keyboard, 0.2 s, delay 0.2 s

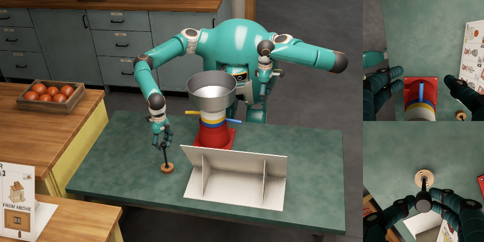R -194 1205 1423, 0 100 0, 63 0 78, 19, tips 0 -20 146, 12 16 147, -12 16 147. L 267 1066 1542, 0 100 0, -32 0 -95, 62, tips 0 40 146, 12 -39 147, -12 -39 146. Base. Camera 2101, -6 60 80, 100 9 0

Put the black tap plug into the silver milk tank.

R> r14 x19 thumb 0 12 -7 index 0 -9 -5 middle 0 -10 -5
